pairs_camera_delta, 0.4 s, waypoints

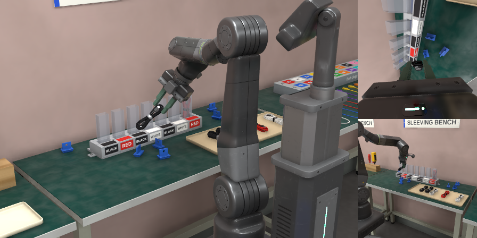R -62 -43 1722, -55 70 46, 69 69 -24, 31. Base. Camera 739, -1 -94 -35

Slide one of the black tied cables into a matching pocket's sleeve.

position x=-82 y=-39 z=-14 rotation rx=+14.8 ry=-22.0 rz=-22.7 grip=-9
